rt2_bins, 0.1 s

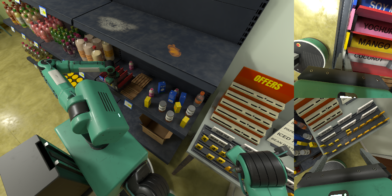R 357 -409 372, 41 -9 -91, -21 -98 0, 110. L 401 481 31, 0 0 -100, 99 16 0, 5. Base. Camera 39 -248 916, 43 41 -81, 71 -70 2

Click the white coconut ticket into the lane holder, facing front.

0 128 128 128 128 128 128 0 128 128 128 128 129 128 209 128 128 128
